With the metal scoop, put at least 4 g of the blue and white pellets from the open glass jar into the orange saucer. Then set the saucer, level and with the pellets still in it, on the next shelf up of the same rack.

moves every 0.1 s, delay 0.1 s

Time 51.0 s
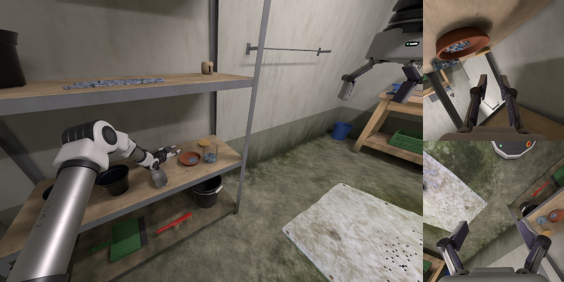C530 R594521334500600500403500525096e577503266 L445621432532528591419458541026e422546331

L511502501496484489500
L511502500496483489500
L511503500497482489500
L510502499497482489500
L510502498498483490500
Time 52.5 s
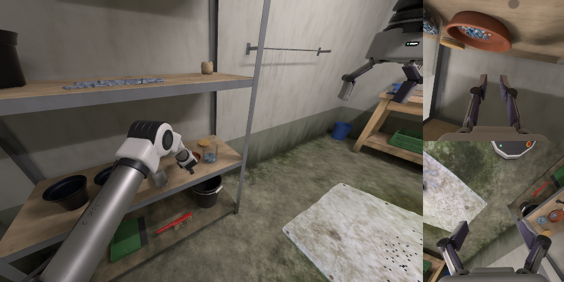C530 R594521334500600500403500525096e576503266 L457625429469539587410517460026e462545331

L504502493499484487500
L504502493499485486500
L504503493499485486500
L505503494499486486500
L506504494498487485500
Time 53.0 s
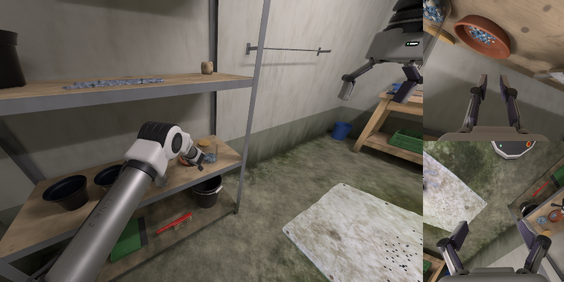C530 R594521334500600500403500525096e576503266 L460627426457549576431536437026e468546330

L506504494498487484500
L506503494498487484500
L506503495497488484500
L506503496497488484500
L506503496497489483500
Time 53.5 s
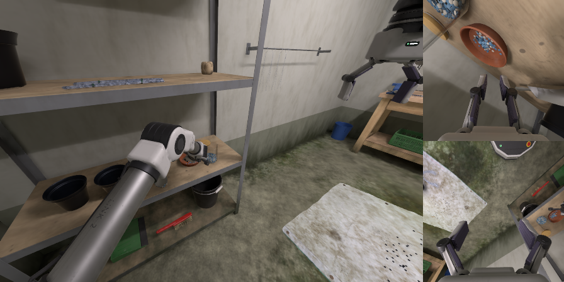C530 R594521334500600500403500525096e576503266 L463629424456564564458548423026e469546329

L506503497497489483500
L506502498497490483500
L506502498497490482500
L506501498497490482500
L505500499497491482500
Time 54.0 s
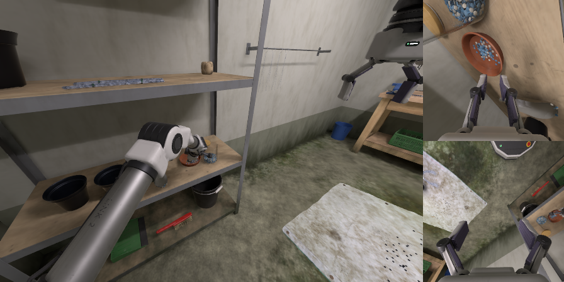C530 R594521334500600500403500525096e576503266 L467631423467578553489552415026e467546330

L504501499496491482500
L503500499496493483500
L503500498496494485500
L501499498497496489500
L500500498497497492500
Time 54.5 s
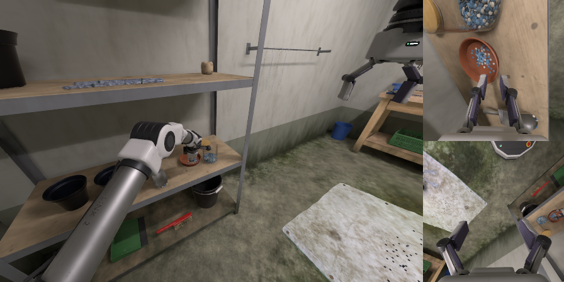C530 R594521334500600500403500525096e576503266 L469632423484589544517546413026e461546331

hold
hold
hold
L500507501
L499515503
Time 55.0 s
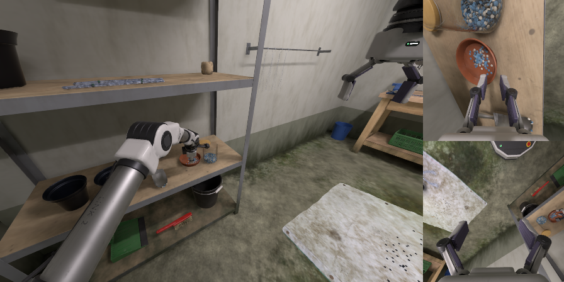C530 R594521334500600500403500525096e576503266 L469632423490591541522542412026e459546332

L498524506
L497527508
L498524507
L498518506
L498514505
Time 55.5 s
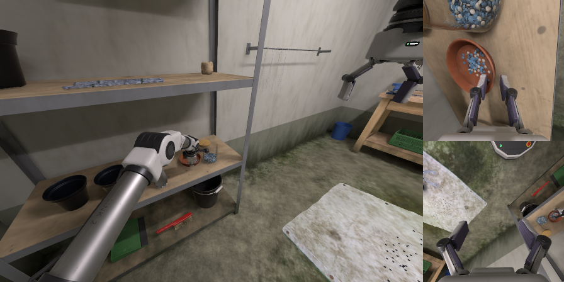C530 R594521334500600500403500525096e576503266 L468643426489591540522542412026e460557335

L498512504
L499507502
hold
L500502500501500500474
hold
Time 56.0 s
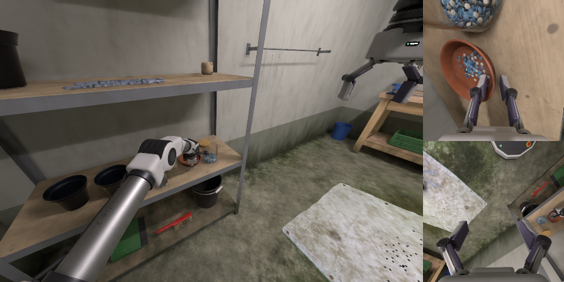C530 R594521334500600500403500525096e576503266 L468648429490591541522542412026e459563337

hold
hold
hold
hold
hold
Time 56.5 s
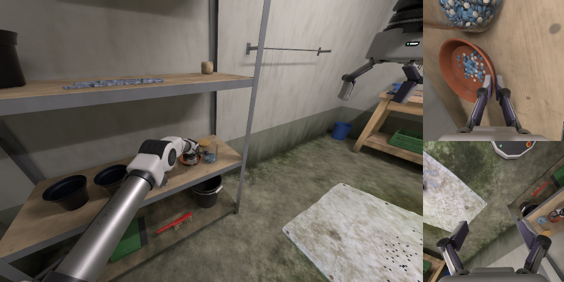C530 R594521334500600500403500525096e576503266 L468648429490591541522542412007e459564337

hold
hold
L500499497
L499498491501499500500
L498498483501498500500
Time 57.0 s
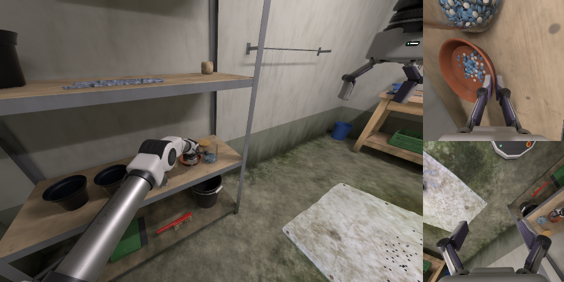C530 R594521334500600500403500525096e576503266 L468648428490591541522542412007e459563337

L498498474501497500500
L498498467500497500500
L498498461500496500500
L498498459500495500500
L499498457500495500500
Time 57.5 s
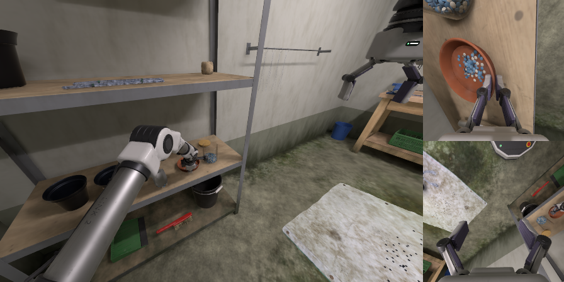C530 R594521334500600500403500525096e576503266 L467648413488591540527542414007e460549333

L499498458500495500500
L500498458500495500500
L501498458500495500500
L502498461500495501500
L502498466500496501500
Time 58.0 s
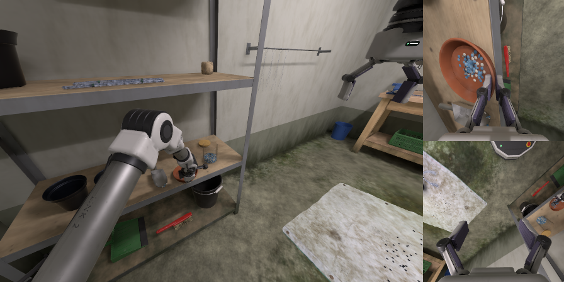C530 R594521334500600500403500525096e576503266 L467648392485591539534542416007e463536326

L501499474500497500500
L500499482500498500539
L500499490
hold
hold
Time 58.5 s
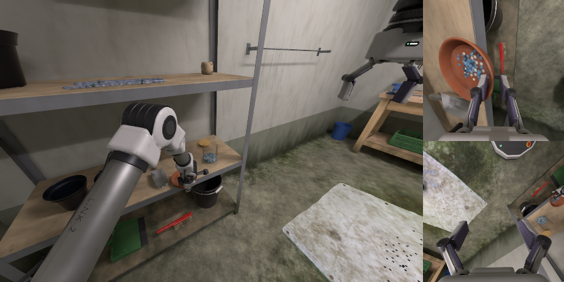C530 R594521334500600500403500525096e576503266 L468648383483591538537542417037e467531322

hold
hold
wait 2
L499500498503500502500
L500500498505500503500
L500500498507500504500
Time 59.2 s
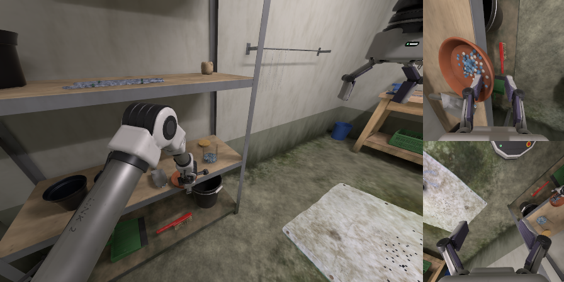C530 R594521334500600500403500525096e576503266 L468648383482590539537543418046e467531322

L500499498508500504500
L500500498510500504500
L501500498511500504500
L501500498513500505500
L501500499516499507500
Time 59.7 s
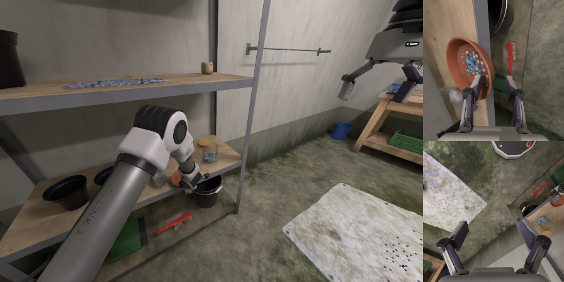C530 R594521334500600500403500525096e576504266 L468649382476582552533557425046e474533321

L501500499517499508500
L501501499518500508500
L501500500518500507500
L501501501518500508500
L500501502518500508500
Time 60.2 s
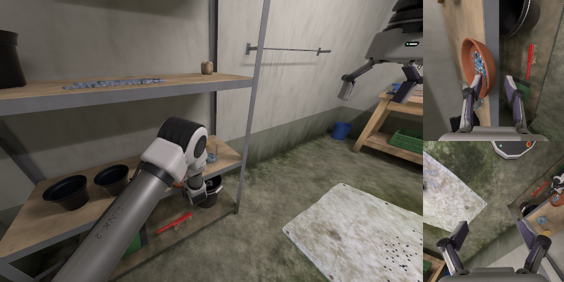C530 R594521334500600500403500525096e576504266 L468649383467560573525580445046e485541320

L499501502518500508500
L498501503518500508500
L498501503518500509500
L498501504518499508500
L497501504517499508500
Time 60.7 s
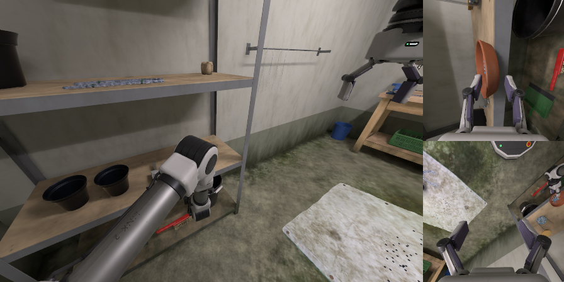C530 R594521334500600500403500525096e576504266 L468650384461531587513595472046e491556323

L495501506516500507500
L495501507514500507500
L495500507511500505500
L496500506507500503500
L497499504504500502500
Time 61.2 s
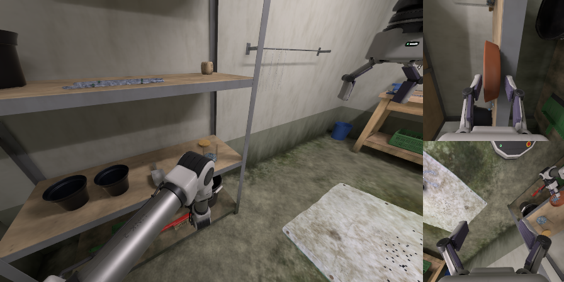C530 R594521334500600500403500525096e576503266 L467650387458504591501600497046e488570327

hold
hold
L499499499500500500460
L499499499500500500460
L500499499500500500460
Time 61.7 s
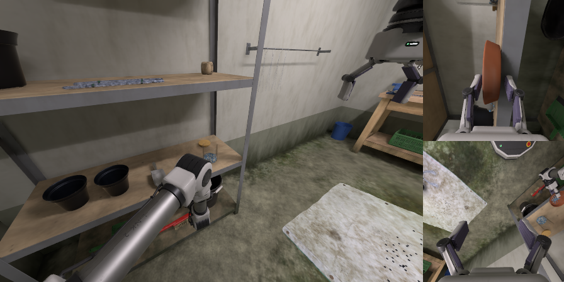C530 R594521334500600500403500525096e576503266 L466650389458500591499600500046e487573329

L500499500500500499465
hold
L499500500500500500500
hold
hold
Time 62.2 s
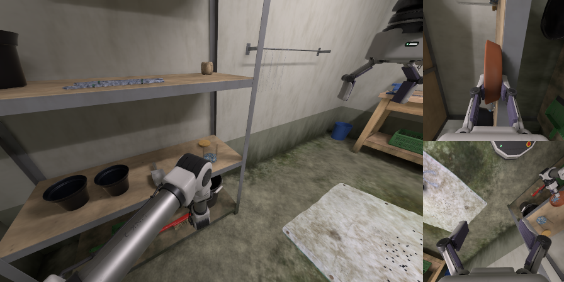C530 R594521334500600500403500525096e576504267 L466650389458500591500600500026e487572329

hold
L502495497
L504488493500501500500
L507476490501504500500
L508466488502507501500
L508456489503509501500
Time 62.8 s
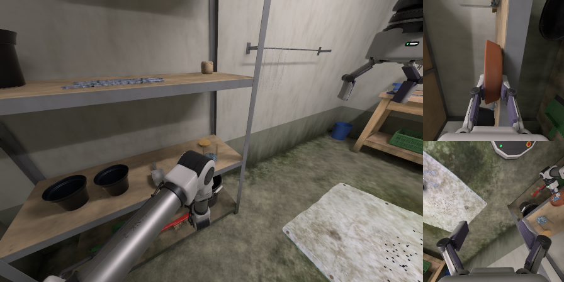C530 R594521334500600499403500525096e576503266 L468647386460502592501600498026e490567326

L508450489503512501500
L508445490503513500500
L508443489502514500500
L508443488503514501500
L508442487503515501500
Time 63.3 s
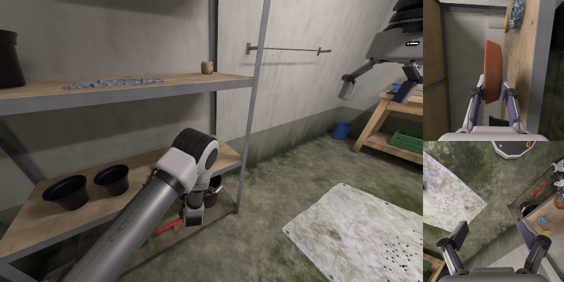C530 R594521334500600500403500525096e576503266 L472624380481502598501600498026e491545318

L509444486503514500500
L509444486503513500500
L511444484503513500500
L511444484503513500500
L512447484503513499500
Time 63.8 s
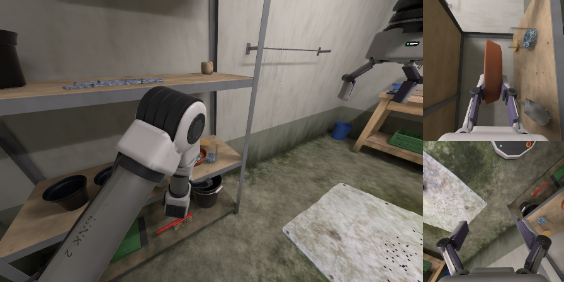C530 R594521334500600500403500525096e576503266 L477597373506503600499600498026e484519304

L511450485503512499500
L510457486503510499500
L508463488503508500500
L507473492503506500500
L505480495503504499500
